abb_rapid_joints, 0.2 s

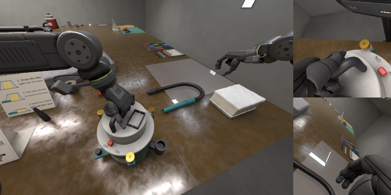R joints 141 74 -123 105 90 -53 21, 551 -345 353, 25 5 -97, 95 20 25, 32, tips 12 17 105, 20 62 105, 5 61 105, -8 34 55, -18 33 50. L joints 128 45 -101 125 130 -73 -31, 336 99 304, 10 30 -95, 27 91 32, 0, tips 53 -81 67, 19 -38 58, 4 -40 54, -10 -41 57, -25 -45 70. Torso joints 754. Base. Head 0 43. Camera 139 0 569, 73 0 -69, 0 -100 0
T_ROB_R: MoveAbsJ [140.9,73.6,-123.0,104.6,90.3,-53.0,20.6], vmax, fine, tool0;
T_ROB_R: g_MoveTo 31.7;
T_ROB_R: Set_thumb [12.2,17.2,104.6];
T_ROB_R: Set_index [20.3,61.6,105.0];
T_ROB_R: Set_middle [5.4,61.4,104.9];
T_ROB_R: Set_ring [-8.4,33.7,55.4];
T_ROB_R: Set_little [-17.8,32.6,50.1];
T_ROB_L: MoveAbsJ [128.1,45.4,-101.0,124.9,130.0,-72.8,-31.5], vmax, fine, tool0;
T_ROB_L: g_MoveTo 0.0;
T_ROB_L: Set_thumb [53.5,-81.3,66.5];
T_ROB_L: Set_index [18.8,-38.1,58.0];
T_ROB_L: Set_middle [4.2,-40.3,54.2];
T_ROB_L: Set_ring [-10.1,-40.5,56.7];
T_ROB_L: Set_little [-24.9,-45.4,69.5];
Set_torso [753.8];
Set_base [0.0,0.0,0.0];
Set_head [-0.1,43.0];

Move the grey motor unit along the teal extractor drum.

T_ROB_R: MoveAbsJ [141.0,73.9,-123.0,104.9,90.1,-53.1,20.6], vmax, fine, tool0;
T_ROB_R: g_MoveTo 32.3;
T_ROB_R: Set_thumb [12.3,17.2,104.6];
T_ROB_R: Set_index [20.2,62.2,105.0];
T_ROB_R: Set_ring [-8.4,33.7,54.8];
T_ROB_R: Set_little [-17.5,32.6,49.8];
T_ROB_L: MoveAbsJ [127.2,46.3,-101.1,126.4,128.8,-71.0,-31.2], vmax, fine, tool0;
T_ROB_L: Set_thumb [53.3,-80.9,67.1];
T_ROB_L: Set_index [19.3,-38.1,55.7];
T_ROB_L: Set_middle [4.3,-40.5,52.4];
T_ROB_L: Set_ring [-10.2,-40.6,54.9];
T_ROB_L: Set_little [-25.1,-45.0,69.5];
Set_torso [754.7];
Set_base [-0.1,-0.1,0.0];
Set_head [0.0,43.0];
